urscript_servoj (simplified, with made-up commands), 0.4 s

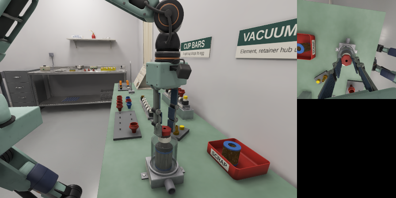R joints 0 36 -15 83 9 63 47, 583 -95 171, 0 0 -100, -89 -45 0, 37. Torso joints 293. Camera 490 -461 366, 12 95 -29, 99 -12 0
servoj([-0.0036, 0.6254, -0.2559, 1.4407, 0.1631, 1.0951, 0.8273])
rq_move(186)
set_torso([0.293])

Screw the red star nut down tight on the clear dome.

servoj([-0.1333, 0.6450, -0.4492, 1.4540, 0.2918, 1.1024, 1.6167])
rq_move(209)
